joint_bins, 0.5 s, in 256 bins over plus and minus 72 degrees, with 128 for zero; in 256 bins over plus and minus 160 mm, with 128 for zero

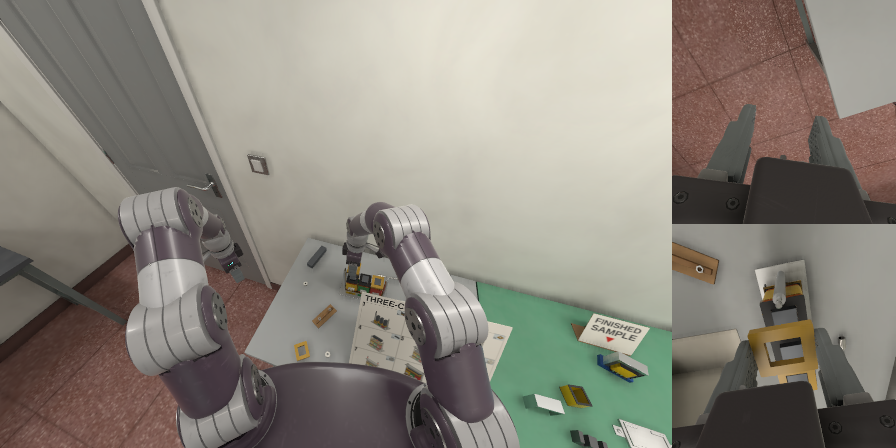R joints -19 48 18 74 1 40 -61, 512 -32 179, -1 0 -100, 98 -18 -1, 53. L joints 27 27 27 90 0 36 -75, 424 378 235, 0 0 -100, -73 -68 0, 50. Torso joints 827. Base. Camera 25 6 905, 70 4 -71, 6 -100 0

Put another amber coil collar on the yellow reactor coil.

128 133 129 125 128 125 128 117 128 128 128 128 128 128 128 136 128 128 128 128
